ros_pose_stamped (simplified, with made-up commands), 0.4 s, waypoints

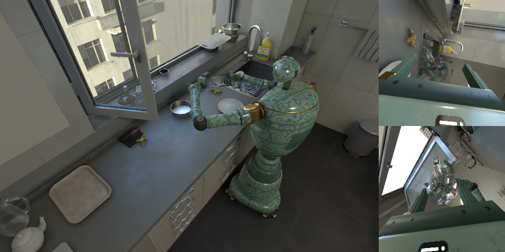R 541 138 229, -4 99 16, -60 10 -79, 70. L 550 267 267, 59 -77 -24, 6 -26 96, 110. Base. Camera -602 994 1137, 63 -31 -71, -47 -88 -3
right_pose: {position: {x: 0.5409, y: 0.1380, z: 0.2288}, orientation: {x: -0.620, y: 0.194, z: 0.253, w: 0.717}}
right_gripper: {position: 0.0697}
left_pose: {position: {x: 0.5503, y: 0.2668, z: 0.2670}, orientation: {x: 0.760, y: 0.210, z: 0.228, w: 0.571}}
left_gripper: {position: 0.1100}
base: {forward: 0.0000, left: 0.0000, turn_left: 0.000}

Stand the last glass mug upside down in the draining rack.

right_pose: {position: {x: 0.5407, y: 0.0477, z: 0.2096}, orientation: {x: -0.764, y: 0.206, z: 0.205, w: 0.576}}
right_gripper: {position: 0.0594}
left_pose: {position: {x: 0.5499, y: 0.2707, z: 0.2682}, orientation: {x: 0.760, y: 0.210, z: 0.228, w: 0.572}}
